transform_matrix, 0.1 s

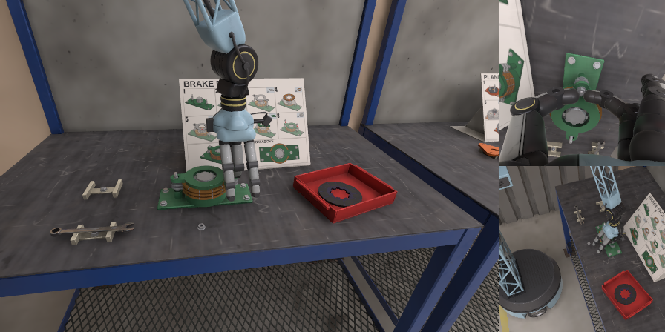R 616 -408 80, 0 1 -100, -100 -5 -1, 6, tips 0 -17 157, 30 109 169, 0 13 159, -30 108 169. Base. Camera -1 -283 447, 84 -24 -49, -25 -97 4
matrix: 0.049 -0.999 0.005 0.616 -0.999 -0.049 0.008 -0.408 -0.008 -0.005 -1.000 0.080; gripper: 0.006; thumb: 0.000 -0.017 0.157; index: 0.030 0.109 0.169; middle: 0.000 0.013 0.159; ring: -0.030 0.108 0.169
base: 0.000 0.000 0.000

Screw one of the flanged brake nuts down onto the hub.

matrix: 0.094 -0.996 0.004 0.616 -0.996 -0.094 0.009 -0.408 -0.008 -0.005 -1.000 0.078; gripper: 0.000; thumb: 0.000 -0.015 0.157; middle: 0.000 0.010 0.159; ring: -0.030 0.109 0.169
